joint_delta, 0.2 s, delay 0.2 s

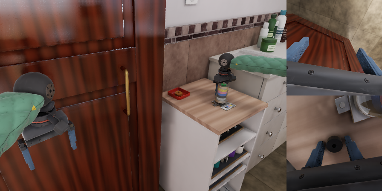R joints 112 70 -115 82 -82 86 -158, 784 -690 14, 0 0 -100, 21 98 0, 47. L joints 112 55 -97 104 -76 97 -131, 751 313 171, 0 0 -100, 0 100 0, 110. Torso joints 443. Base. Camera 244 397 596, 67 -57 -47, -65 -76 -1

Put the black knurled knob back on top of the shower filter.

R500500500499500500494481 B500500500
